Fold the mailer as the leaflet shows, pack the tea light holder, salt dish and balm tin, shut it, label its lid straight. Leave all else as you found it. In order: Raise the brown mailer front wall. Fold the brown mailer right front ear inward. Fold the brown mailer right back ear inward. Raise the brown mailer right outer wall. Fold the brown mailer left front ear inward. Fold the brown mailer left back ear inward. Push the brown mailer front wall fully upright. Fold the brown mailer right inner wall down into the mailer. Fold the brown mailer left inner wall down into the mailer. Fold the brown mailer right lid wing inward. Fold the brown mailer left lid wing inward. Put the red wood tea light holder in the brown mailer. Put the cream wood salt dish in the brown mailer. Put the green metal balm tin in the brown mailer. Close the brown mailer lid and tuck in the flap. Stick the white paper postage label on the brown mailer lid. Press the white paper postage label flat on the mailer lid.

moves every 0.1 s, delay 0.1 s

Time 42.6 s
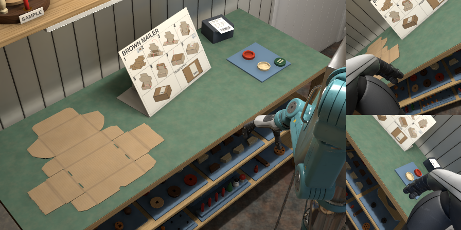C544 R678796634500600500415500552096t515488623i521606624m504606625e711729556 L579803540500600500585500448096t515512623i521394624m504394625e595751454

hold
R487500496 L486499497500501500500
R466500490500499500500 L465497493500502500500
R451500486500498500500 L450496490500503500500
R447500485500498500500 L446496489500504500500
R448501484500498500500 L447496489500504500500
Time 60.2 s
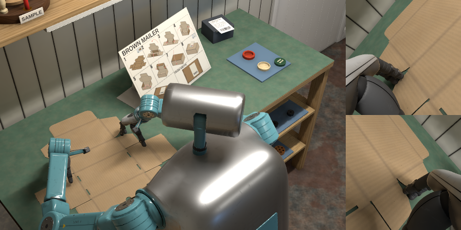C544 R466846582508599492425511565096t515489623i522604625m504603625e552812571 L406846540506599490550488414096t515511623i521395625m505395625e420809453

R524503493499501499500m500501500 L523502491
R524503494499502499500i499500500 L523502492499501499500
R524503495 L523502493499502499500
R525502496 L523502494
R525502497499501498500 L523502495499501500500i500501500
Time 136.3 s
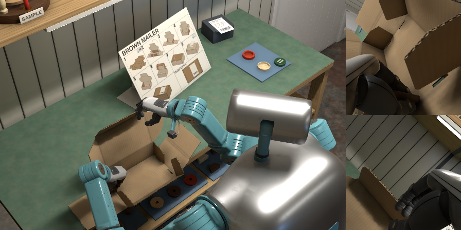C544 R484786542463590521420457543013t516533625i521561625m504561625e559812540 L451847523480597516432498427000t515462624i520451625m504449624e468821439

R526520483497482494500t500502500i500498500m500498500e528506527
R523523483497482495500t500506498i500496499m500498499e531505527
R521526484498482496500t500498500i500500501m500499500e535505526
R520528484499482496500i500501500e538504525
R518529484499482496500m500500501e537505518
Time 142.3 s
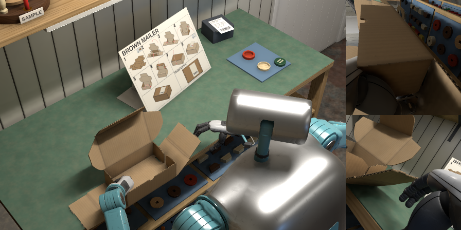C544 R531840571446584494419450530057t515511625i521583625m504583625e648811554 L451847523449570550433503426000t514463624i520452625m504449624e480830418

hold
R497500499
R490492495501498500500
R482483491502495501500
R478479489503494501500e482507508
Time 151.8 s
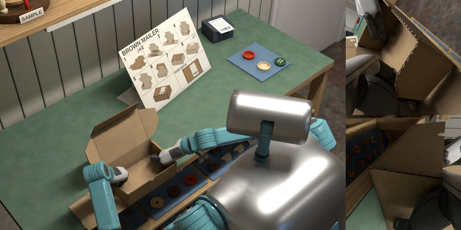C544 R490844557456567560419500441005t511536623i521555623m505557624e598812565 L451847523473595516433494426012t515465624i521439623m504440625e468821437

hold
hold
Lt500499500
R501517502t507521492i499491496m500496498 L500499500
R501513502502500500500t507525490i499488495m500494497 L501484500t500504500i500492502m500496501
R500509501t508526489i499487494m500493497 L501470500t500511500i500491501m500490500
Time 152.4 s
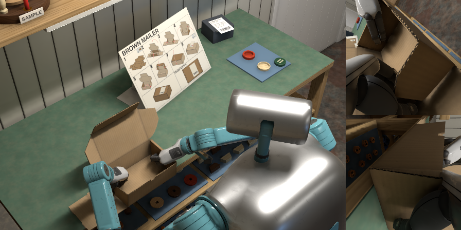C544 R490844557456568559419500441004t510537623i521555623m505557624e597812566 L451846522474595515433493426016t515467624i521435625m504438625e467820437

R500504500501500501500t508526489 L500464500t500513500i500492500m500489500e492490509
R500501500i500486494 L500464499m500492500e493489511
R500501500501500501500 L501463499
R500501500 L501468499
R500501499 L500483499
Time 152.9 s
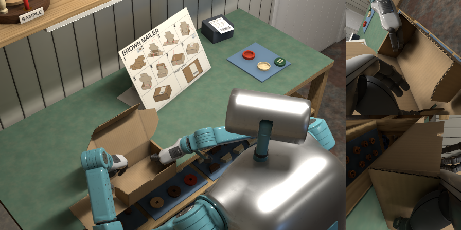C544 R490844557457568559419500441004t511538623i522555624m504557624e598812566 L452826522474595515433493426039t515480624i521426625m504426625e462814442

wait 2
R500501500
hold
L501501500
hold
L501500500
hold
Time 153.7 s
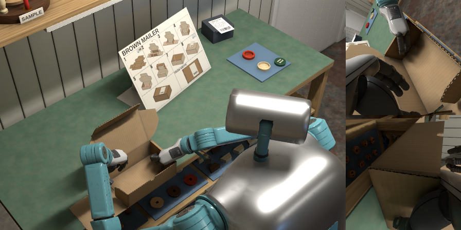C544 R490844557456568559419500441004t512538623i522556624m504557624e598812566 L452824522474595515433493426040t515480624i521426625m504426625e462814442

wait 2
B500494500
B499482500
B499468500
B499455500
B498446500
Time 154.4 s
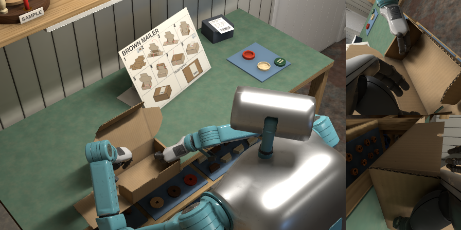C544 R500844565457568560419500441004t512538623i522556624m504557624e607812573 L462824529474595515433494426040t515480624i521426625m504426625e472814450

B498442500
B498442501
B498446501
B498454500
B499465500
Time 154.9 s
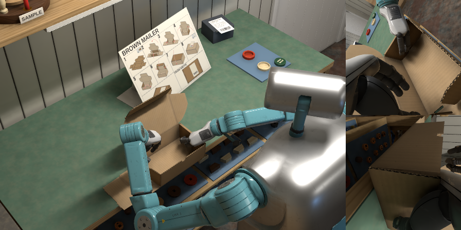C544 R521844582456568559419499441004t512538623i522556624m504557624e631812592 L483824547474595515433493426040t515480624i521426625m504426625e495814469

Rt505525489i498485493m500492496 B499478500
hold
hold
hold
hold
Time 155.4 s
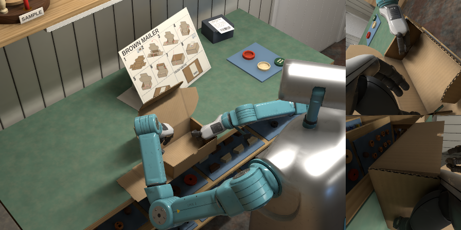C544 R527844587456568559419500441004t511538623i522555624m504557624e635812596 L489824552474595515433493426040t515480624i521426625m504426625e499814472

hold
hold
R500500500500500500500t506523491
R500498500t503512496i499493497m500496498 Lt500506500i500494500m500494500
R500497500t500500499i500501500m500501500 L500500499t500509500i500492500m500491500
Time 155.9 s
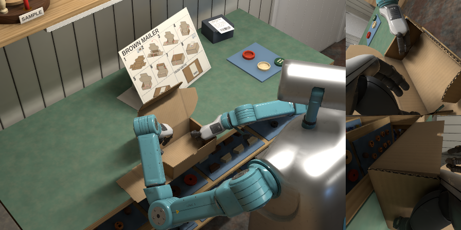C544 R527844587457568559419500441004t511537623i522556624m504557624e635812596 L489824552474595515433493426042t515482624i521424625m504424625e499814472

Rt500499500 L501497495501499499500
R500498500t500499500i500501500m500502500 L501495490502497497500
Rt500499500i500502500m500502500 L498494482503493493500m500499500
R500498500t500498500i500503500m500503500 L494495476505489489500
R501495499496499498500t502490500i500510500m500509500 L492496473506487487500
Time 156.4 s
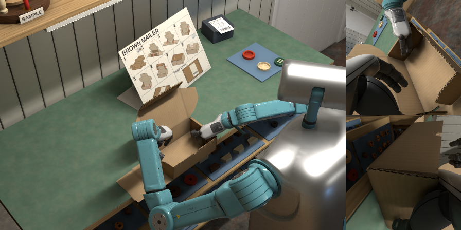C544 R527843587456568559419500441011t511534623i522559624m504561625e635812596 L489822545481597518440503420057t515489624i521418625m504417625e500816465

R502490498492499495500t503484501i499516501m500514501 L492497473506487487500
R503485497488498492500t503481501i499520501m500515501 L492496473505488488500
R504482496486497490500t502485501i499515501m500514501 L492496473505488488500
R505481497485497490500m500509500 L493497473506487487500
R505480497484498490500 L493497473506487488500
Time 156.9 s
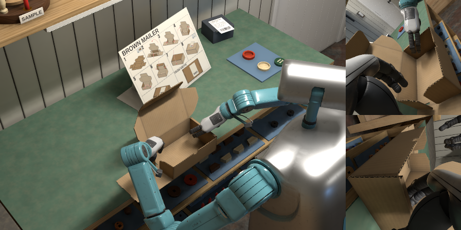C544 R530836585465584542422498438054t515513625i521582625m504581626e632802602 L486819531498596527464525410057t515489624i521418625m504417625e506822451

R503479499484499489500 L494497475505489489500e514509482
R500478500485500489500 L494497480504491490500e512508488
R499477501485502489500 L496499488502495494500
R498479501487502490500
R498486501492502493500
